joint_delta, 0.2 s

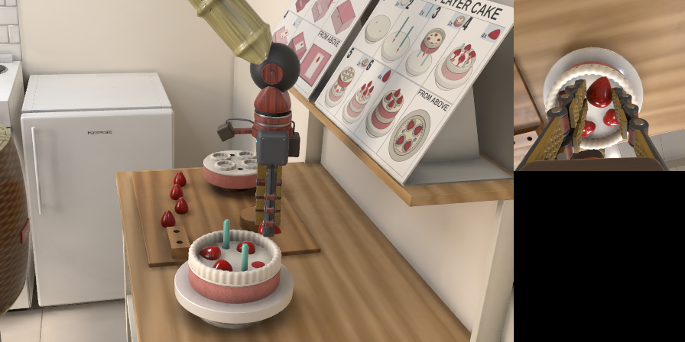R joints 12 31 29 76 0 43 -10, 671 -140 1073, 1 0 -100, -5 -100 0, 33. Torso joints 421. Base. Camera 551 -1205 1611, 8 92 -38, 100 -7 4

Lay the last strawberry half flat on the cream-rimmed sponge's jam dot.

R499492505510502493500497
